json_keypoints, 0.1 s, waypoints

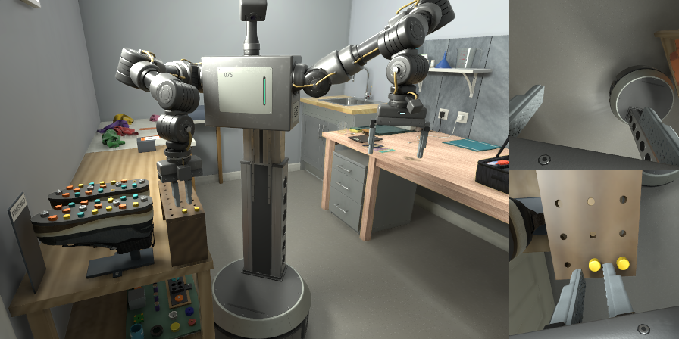R 568 -25 194, 0 0 -100, -76 65 0, 22. L 366 517 328, 0 0 -100, 0 -100 0, 110. Base. Camera 1236 421 569, -89 -31 -34, -33 95 -1
{"right": {"points": [567.4, -25.2, 314.0, 583.9, -38.4, 194.0, 552.0, -11.1, 194.0]}, "left": {"points": [366.2, 516.7, 447.6, 366.2, 451.6, 327.7, 366.2, 581.6, 327.6]}, "base": [0.0, 0.0, 0.000]}

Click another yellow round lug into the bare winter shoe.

{"right": {"points": [566.8, -25.2, 303.2, 583.5, -38.5, 183.2, 551.2, -11.6, 183.1]}, "left": {"points": [366.1, 516.0, 447.9, 366.1, 451.0, 327.9, 366.1, 581.0, 327.9]}, "base": [0.6, 0.0, 0.000]}
